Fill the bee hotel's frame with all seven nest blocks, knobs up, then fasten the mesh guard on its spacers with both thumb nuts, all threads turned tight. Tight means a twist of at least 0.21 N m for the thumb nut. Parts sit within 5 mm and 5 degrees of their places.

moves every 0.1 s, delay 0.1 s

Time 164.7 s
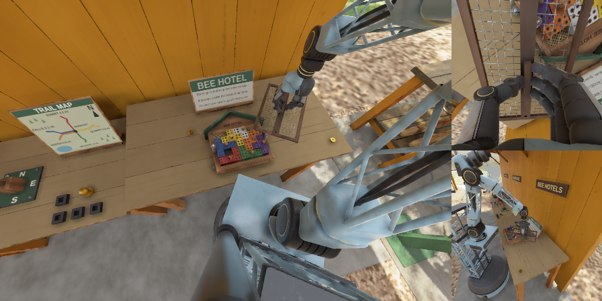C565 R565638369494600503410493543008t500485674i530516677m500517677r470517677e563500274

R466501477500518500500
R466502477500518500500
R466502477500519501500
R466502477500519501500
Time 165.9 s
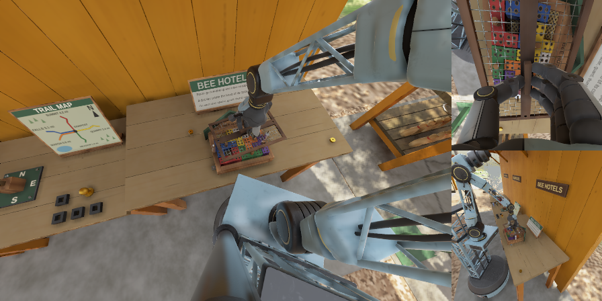C565 R522643340498600509470491595008t500485674i530516677m500517677r470517677e555497254

R488510492500507501500
hold
hold
hold
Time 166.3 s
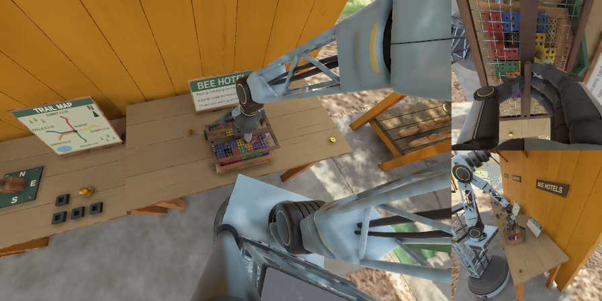C565 R518645338498600509476491597008t500485674i530516677m500517677r470517677e554497255

R501502500
R501503499500500501500
hold
R501501500
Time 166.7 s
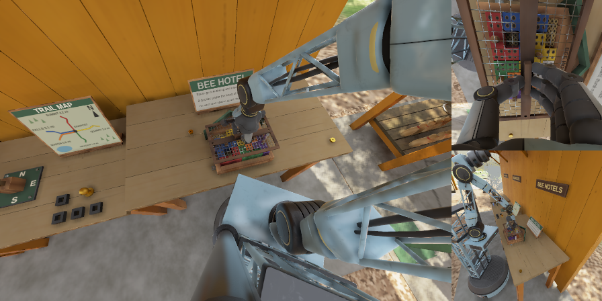C565 R519646337497600509477491597008t500485674i530516677m500517677r470517677e554497255

R501502500
R500503500
R500504500
R500504500
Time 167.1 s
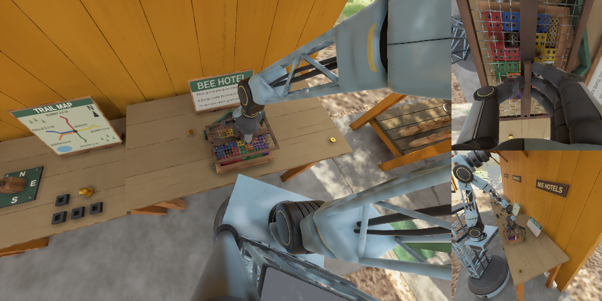C565 R519648337497600509476490597008t500485674i530516677m500517677r470517677e554497256

R500503500
Rm500487494r500488495
hold
hold
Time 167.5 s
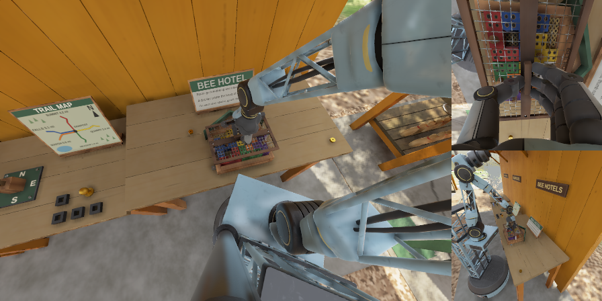C565 R519648337497600509476490597008t500485674i530516677m500516677r470517677e554497257

R500506500
R500512500
R500513500
R500509500
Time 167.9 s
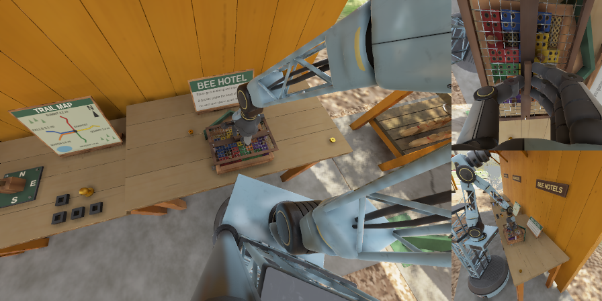C565 R519652337497600509477491597008t500485673i530516677m500516677r470517677e554497261

R501506499
hold
Rt500520490m500488496r500489496
hold
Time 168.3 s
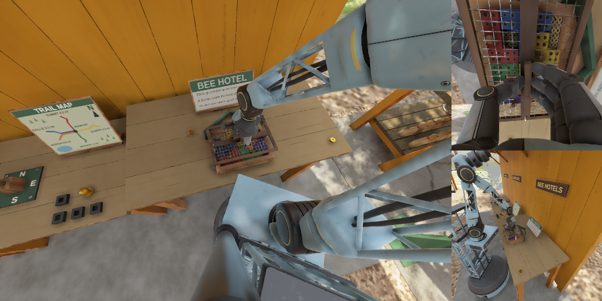C565 R519652338497600509477490597008t500486673i530516677m500517677r470517677e554497261

R500505499
R501502499
R501499499
R500499499
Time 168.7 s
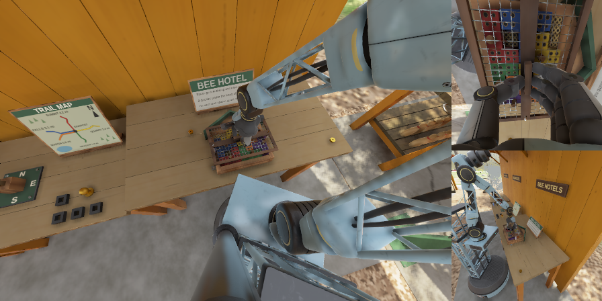C565 R519652337497600509477490597008t500486673i530516677m500517677r470518677e554497261

R500498499
hold
hold
R501499501502500501500
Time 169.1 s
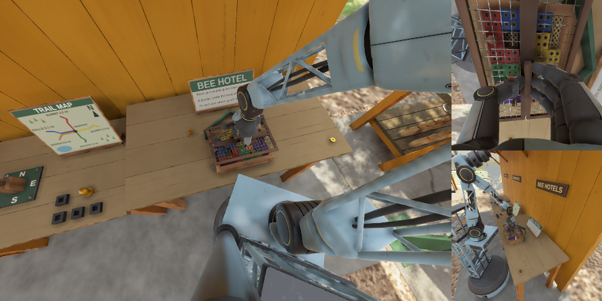C565 R519652337497600509476490597008t500486673i530516677m500517677r470518677e554497260

R501499501503500501500
R501500500
R500502500
R500504500
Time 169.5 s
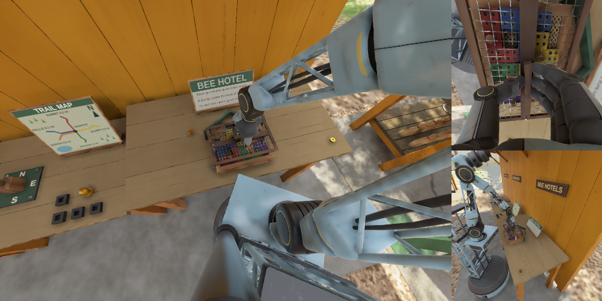C565 R519652337496599512477488596008t500486673i530516677m500517677r470518677e554497259

R500504500
hold
R500501500
hold
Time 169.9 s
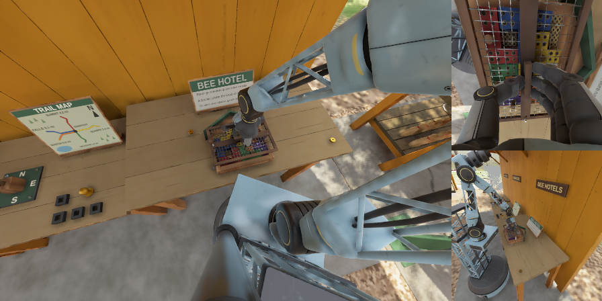C565 R519653338496599512477488596008t500486673i530516677m500517677r470518677e554497261

hold
Rt500515494i500491497m500490497r500491497
Rt500505498i500497499m500497499r500497499
Rt500499500i500501500m500501500r500501500
hold
Rm500501500r500501500
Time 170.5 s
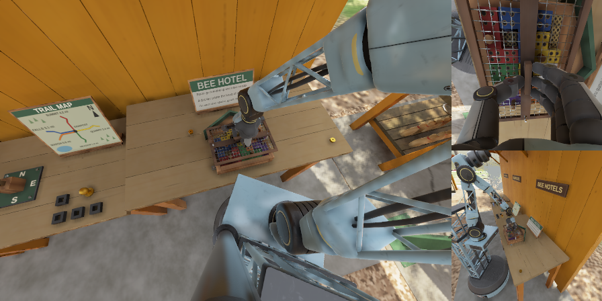C565 R519653337496599512477488596011t500484674i530518678m500518678r470519677e554497261

Rt500499500i500501500r500501500
R500499500
R500495500t500497500i500503500m500503500r500503500
R500489500t500497499
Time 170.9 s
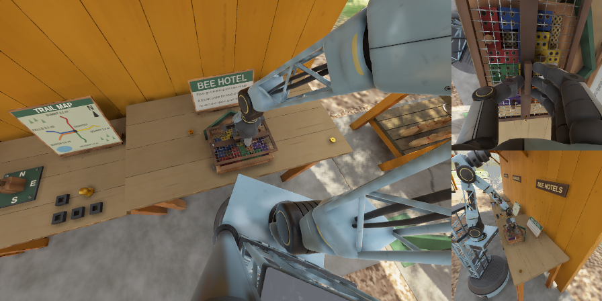C565 R519653337496599511477488596014t500483674i530519678m500520678r470521677e554497260

R501483500r500501500
R501481500t500496501i500502500
R500487500t500495502i500502500m500501500r500501500
Rt500495502m500501500
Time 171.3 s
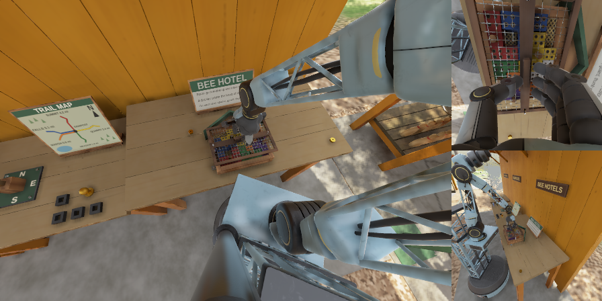C565 R519646338496599512477487596019t500479674i530522678m500522678r470522677e554497254

Rm500501500
Rt500497501i500501500m500501500
R501498500500499500500t500496501i500503501m500503501r500502501
R506487500500498500500t500493500i500506500m500506500r500506500
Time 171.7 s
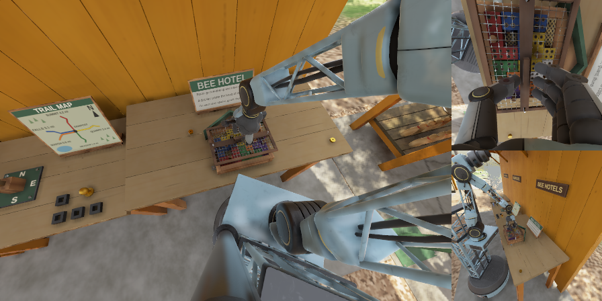C565 R519646337496599512476488596025t500475675i530523678m500523678r470523678e555497253

R514478501500496500500t500493500i500506500m500506500
R530480503500491500500t500495500r500505500
R545491505499486500500
R553503506498484499500
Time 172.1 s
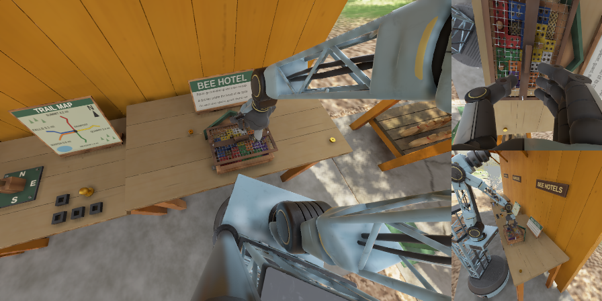C565 R528639339494599511467487593037t500469676i530529678m500529678r470529678e556496246

R553510506499484499500
R552515506499484499500
R552517505499483499500
R552518505500483499500
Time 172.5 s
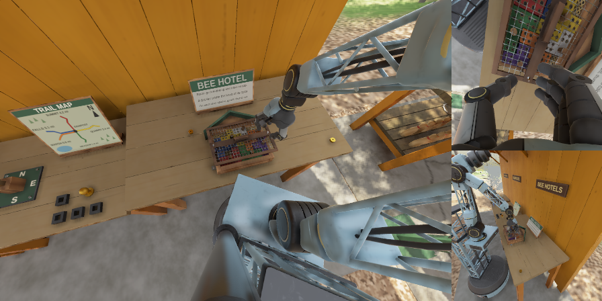C565 R551643341492599508445489583038t500469676i530529678m500529678r470529678e558496249

R552518505500484498500
R552518505500484498500
R551518506500484498500
R551518506499484498500
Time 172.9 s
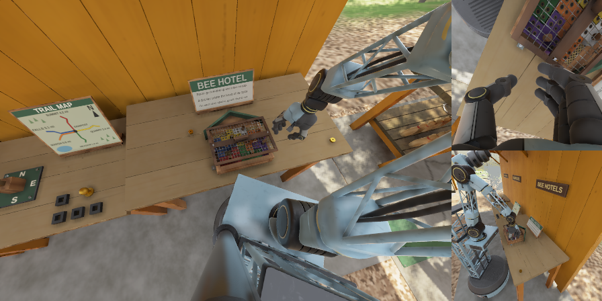C565 R573651343492599506427490567038t500468676i530529678m500529678r470529678e561497260

R551517506499484499500
R551517506500484499500
R552518505500484498500
R552518506500484498500
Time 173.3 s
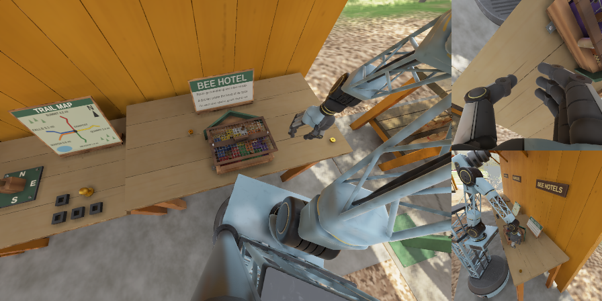C565 R598659346492600503412491546038t500468676i530529678m500529678r470529678e572501278

R551518506500484498500
R551517506500484499500
R551517506501484499500
R552518506501484498500
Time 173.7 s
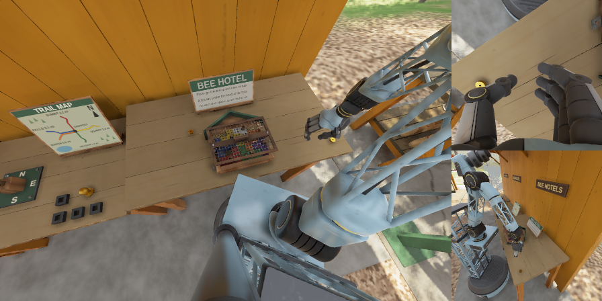C565 R617666349492600501404492526038t500468676i530529678m500529678r470529678e581506287

R551518506500484498500e530517522
R550519506500484499500e531519521
R548520506501485499500
R541520504501487499500
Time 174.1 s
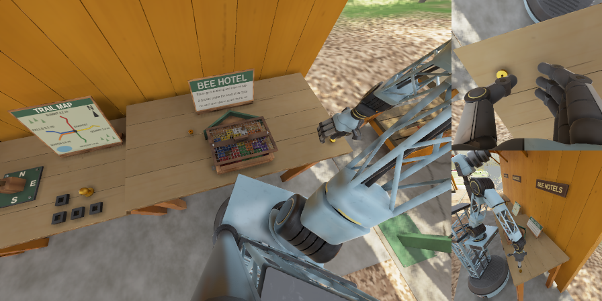C565 R642675351493600500400493500038t500468676i530529678m500529678r470529678e599515297

R530518503501490498500
R516511502
R505503501500499499500
hold
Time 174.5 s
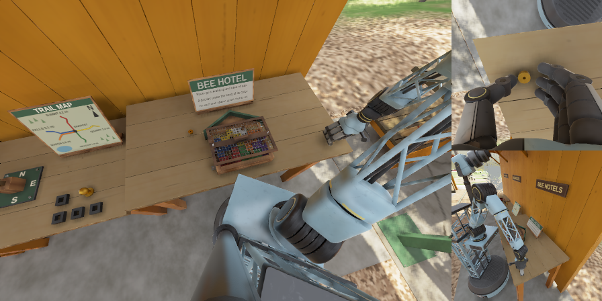C565 R650680353494600500401494491038t500468676i530529678m500529678r470529678e606520300

R499500500
hold
hold
R501503500
R503506500
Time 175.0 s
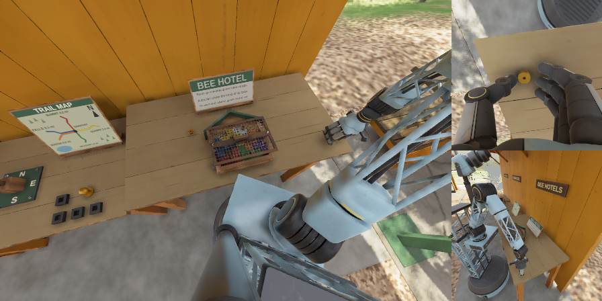C565 R650680352494600500401494491038t500468676i530529678m500529678r470529678e606520300

R503505500
R501502500t500501500i500499500m500499500r500499500
R500502500
R500504500t500504499i500498500m500498500r500498500
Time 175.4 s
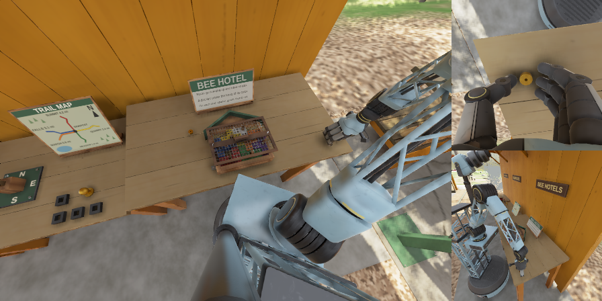C565 R651682353494600500401494491037t500469676i530529678m500529678r470529678e607521302

R500504500t500502500i500498500m500498500r500498500
R499503500t500501500i500499500m500499500r500499500
Rt500503500i500498500m500498500r500498500
Rt500506499i500497500m500497500r500497500
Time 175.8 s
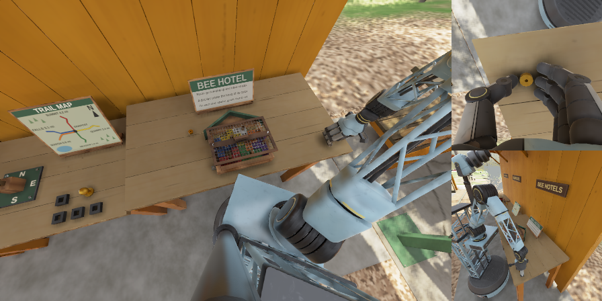C565 R651683353495600500401495491034t500470675i530527678m500527678r470527678e607521302

Rt500507498i500497499m500497499r500497499
Rt500507498i500497499m500497499r500497499
Rt500505499i500497499m500497499r500497499
Rr500498500
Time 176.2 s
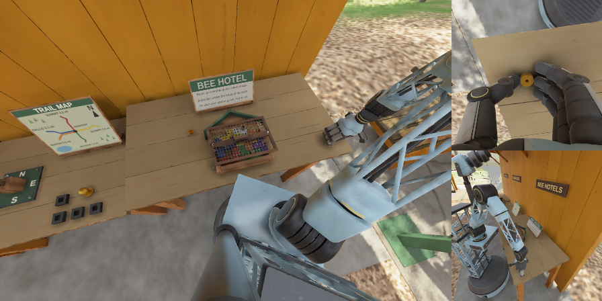C565 R651683353495600500401495491025t500476674i530524677m500524677r470524677e607521302

R500500500t500503500m500497500r500498500
R500498500i500498500
R499495500t500503500m500496500r500498500
R495492500i500498500
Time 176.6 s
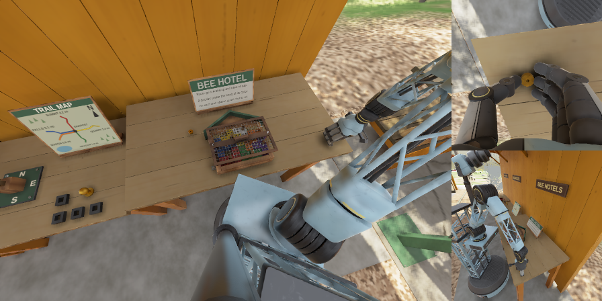C565 R651683353495600500401495491023t500478674i530522677m500524678r470522677e607521302

R488490500t500504499i500498500m500495499r500498500
R479488500
R471485500t500504499m500494498
R467484500i500499500r500499500
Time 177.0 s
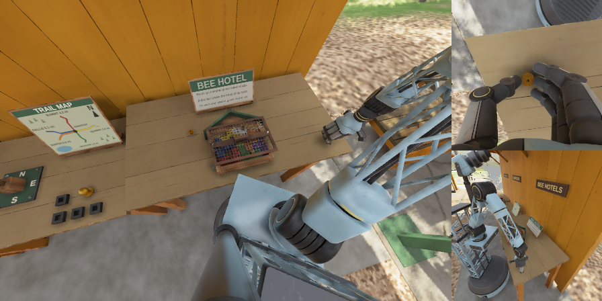C565 R642677352495600500401495491023t500478674i530520677m500524678r470520677e601517299

R467485500t500504499
R474489500i500499500r500499500
hold
R498499500
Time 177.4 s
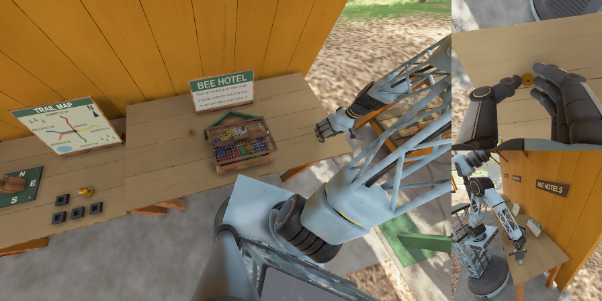C565 R632673353495600500401495491022t500478674i530519677m500524678r470519677e594513295

hold
hold
R489494500500494500500
R477488499500488501500
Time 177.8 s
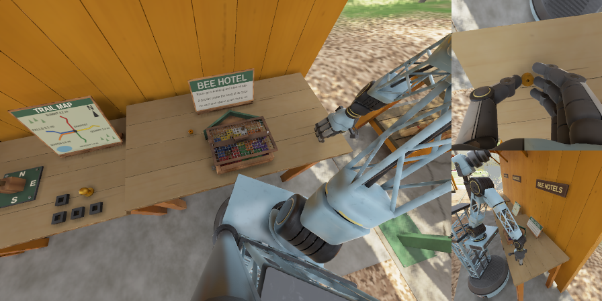C565 R630672352494600499401494488022t500478675i530519677m500524678r470519677e593512294

R468485498500484501500t500505499
R465486498500483500500e479489488
R464487498500482500500
R463486498500482501500i500499500m500493499r500499500
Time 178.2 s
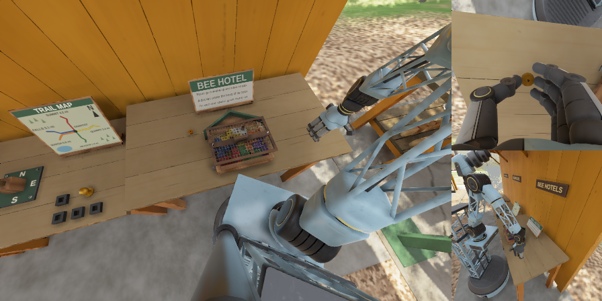C565 R618667352495600499406494467022t500479675i530519677m500524678r470519677e587508290

R464486498499482501500
R465487498499482501500m500492498
R464487499499482501500
R464487499500482501500
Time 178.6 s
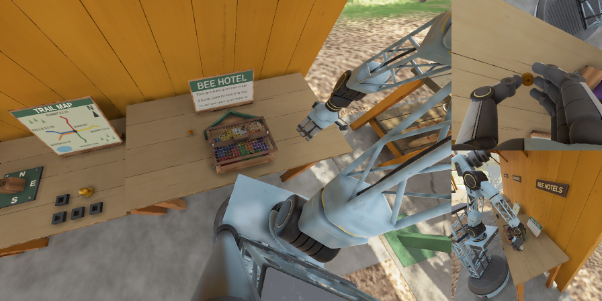C565 R603661351495600496418494443022t500479675i530518677m500524679r470518677e580504284

R464487498500482501500
R464486498499482501500
R464487498499482501500
R464487499500482501500
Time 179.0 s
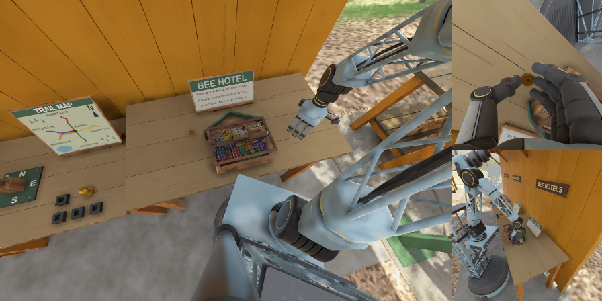C565 R587655350496600494436493423022t500479675i530518677m500524679r470518677e574502278

R464487498500482501500
R464487498499482501500
R464488499499482501500
R464489499499482501500
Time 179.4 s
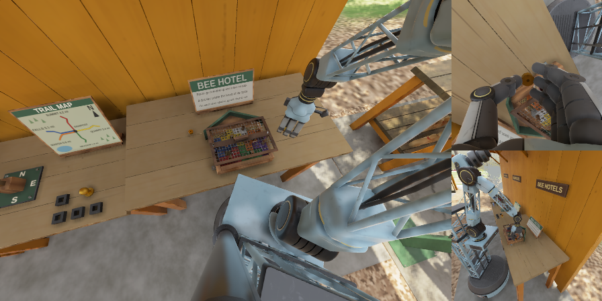C565 R571650349497600493459492409022t500479675i530518677m500524679r470518677e568500272

R464490498499482501500
R465493499500482501500
R469498499500484500500
R475504498500488500500
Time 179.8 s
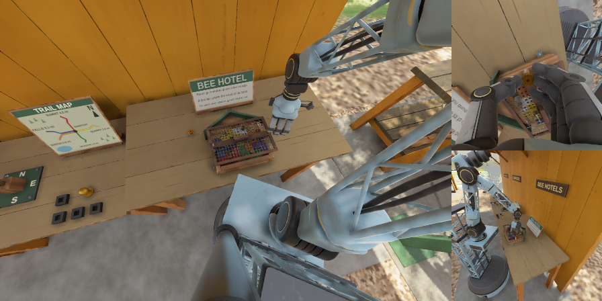C565 R556647348499600492485492402022t500479675i530518677m500524679r470518677e564499269

R486505499500493501500
hold
hold
R499502500499500500500
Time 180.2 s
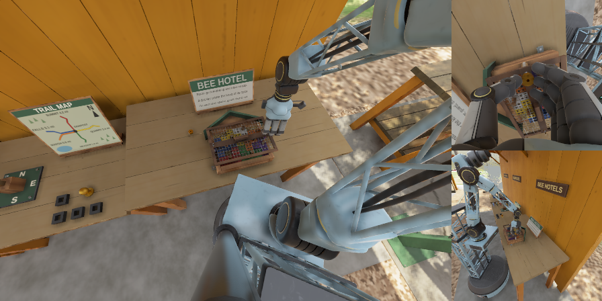C565 R551648348499600492493492401022t500479675i530518677m500524679r470518677e563499271

R498505500499499500500
R498504501499499500500
hold
R500501500
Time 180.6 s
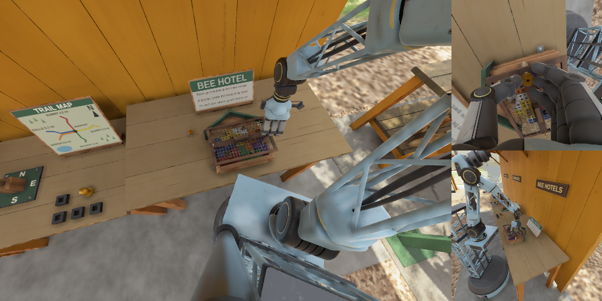C565 R550649348499600490494490401022t500479675i530518677m500524679r470518677e563500273

R500503499
R500504500
R500505500
hold
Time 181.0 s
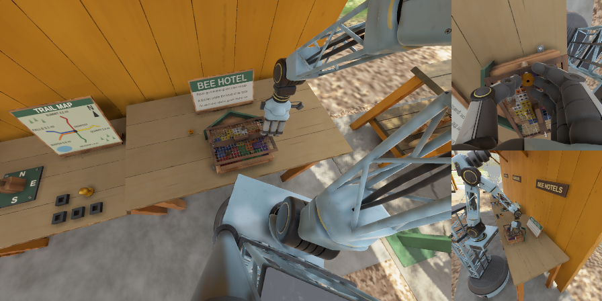C565 R550650348499600490494490401022t500479675i530518677m500524678r470518677e564500274

hold
hold
hold
R502502499502500500500
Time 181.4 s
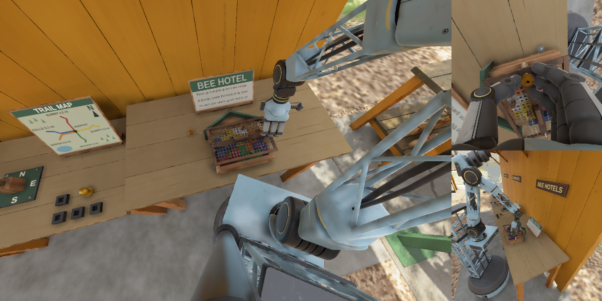C565 R550651348499600490494490401022t500479675i530518677m500524678r470518677e564500274

R503504498503500500500
R503504497503500500500
R502503497503503500500
R501502498502514500500
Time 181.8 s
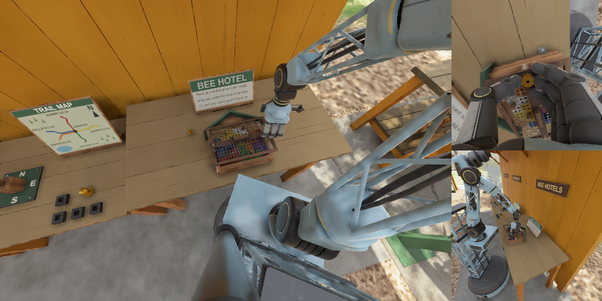C565 R551653347499600495493495400022t500478675i530518677m500523678r470518677e563499272

R501501498500526500500
R501501499500536500500t500506498i500499500r500499500
R500500499500543500500
R500500498500546500500
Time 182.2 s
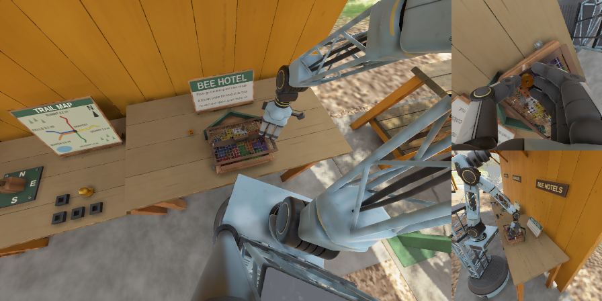C565 R551653347497600496454495411022t500478675i530518677m500523678r470518677e563499272

R500500499500546500500t500507498
R499499499500546500500
R499500499500545501500
R499500500500545501500m500495499
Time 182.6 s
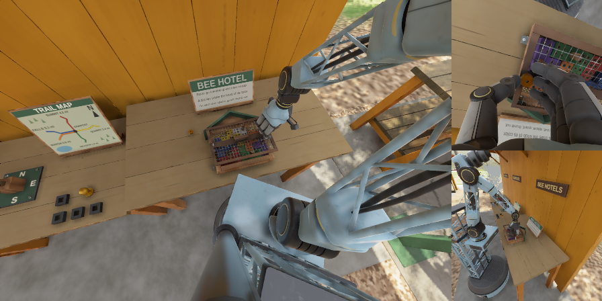C565 R551653347495600499406495467022t500477676i530517677m500522678r470517677e562499270

R499500500499544500500
R499500500499543500500t500506498
R499500500500542500500
R499500499500540500500i500501501r500501501
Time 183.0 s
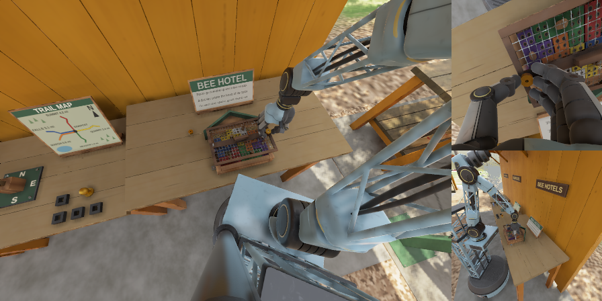C565 R551653347494600501403494522022t500477676i530517677m500522678r470517677e561499268

R499500500500539500500m500496499
R499500501500539500500t500506498r500501500
R499500501500539500500t500505498
R499500501500538500500
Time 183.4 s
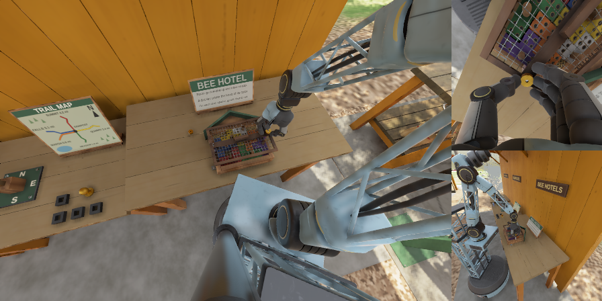C565 R552653347496600504430494572022t500477676i530518678m500522678r470518677e560498267

R499500501500538500500
R499500501500538500500t500507498
R499500501500538500500t500508498r500499500
R499500501500538500500i500499499
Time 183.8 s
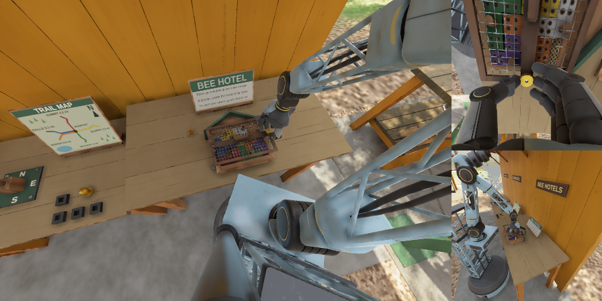C565 R551653347498600505486495599022t500477676i530518678m500522678r470518677e559498266

R500500501500538500500
R500500502500538500500t500507498
R500500502500538499500t500506498i500501500r500501500
R500500502500538499500
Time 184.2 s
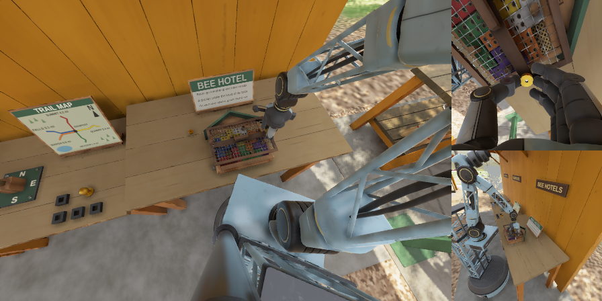C565 R552653347501600505534495594022t500477676i530517677m500522678r470518677e558498266

R500500502501538500500m500497499
R500500502501539500500
R501500502500540500500
R501500502500540500500t500507497
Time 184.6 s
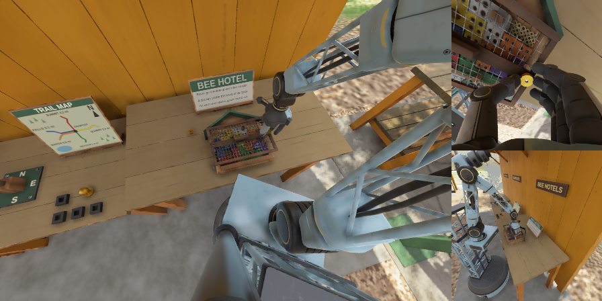C565 R551653347503600503579495561022t500477676i530518677m500522678r470518677e557498267

R501499502500540500500r500499500
R501499502500541499500t500508497i500499500m500496499
R501500502500542499500t500509497
R502500501500543500500
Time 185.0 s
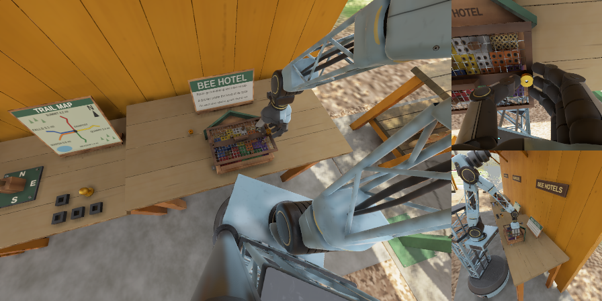C565 R551653347505600500600495499022t500477676i530518677m500522678r470518677e556499269

R502500501500543500500
R502500501500544500500t500508497
R502499501500545500500
R502499500500545499500
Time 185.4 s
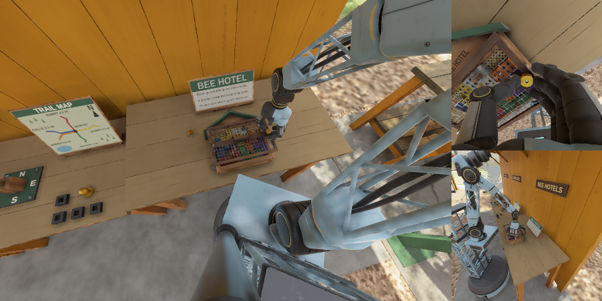C565 R551653347503600498584496446022t500477675i530517677m500522678r470518677e556499270

R502500500500544499500t500506498m500497499
R502500500500540500500t500502500m500499500
R502499500500529500500t500499500m500501500
R501499500500503500500i500501500r500501500
